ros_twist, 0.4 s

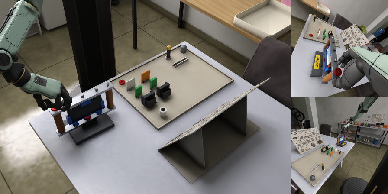R 685 -41 957, 0 0 -100, -5 100 0, 50, tips 19 21 149, 31 91 150, 8 91 150, -14 49 80. Base. Camera 1455 265 1778, -70 3 -71, 4 100 1

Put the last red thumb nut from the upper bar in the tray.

twist: {linear: {x: 0.003, y: 0.001, z: -0.001}, angular: {x: 0.02, y: 0.00, z: 0.00}}
gripper: {position: 0.038}
thumb: {thumb_x: 0.002, thumb_y: 0.016, thumb_z: -0.001}
index: {index_x: 0.000, index_y: -0.015, index_z: 0.000}
middle: {middle_x: 0.000, middle_y: -0.016, middle_z: 0.000}
ring: {ring_x: 0.000, ring_y: 0.000, ring_z: 0.000}
cmd_vel: {linear: {x: 0.000, y: 0.000}, angular: {z: 0.000}}
